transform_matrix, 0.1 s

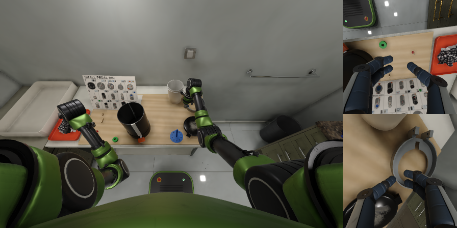R 666 -148 949, 27 -23 -93, 64 -68 36, 16, tips 0 -17 146, 12 17 147, -12 16 146. L 401 502 1081, 5 5 -100, 21 98 6, 30, tips 0 24 145, 12 -23 146, -12 -23 147. Base. Head 0 58. Camera 103 1 1702, 53 0 -85, 0 -100 0
right matrix: 0.718 0.640 0.274 0.666 0.695 -0.680 -0.233 -0.148 0.038 0.357 -0.933 0.949; gripper: 0.016; thumb: 0.000 -0.017 0.146; index: 0.012 0.017 0.147; middle: -0.012 0.016 0.146
left matrix: -0.977 0.205 0.054 0.401 0.208 0.977 0.054 0.502 -0.042 0.064 -0.997 1.081; gripper: 0.030; thumb: 0.000 0.024 0.145; index: 0.012 -0.023 0.146; middle: -0.012 -0.023 0.147
base: 0.000 0.000 0.000
head: 0.000 1.012

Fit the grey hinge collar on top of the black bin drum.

right matrix: 0.718 0.640 0.274 0.666 0.695 -0.681 -0.233 -0.149 0.037 0.357 -0.933 0.943; gripper: 0.017; thumb: 0.000 -0.016 0.145; middle: -0.012 0.017 0.146
left matrix: -0.977 0.205 0.054 0.401 0.208 0.977 0.054 0.502 -0.041 0.064 -0.997 1.081; index: 0.012 -0.024 0.146
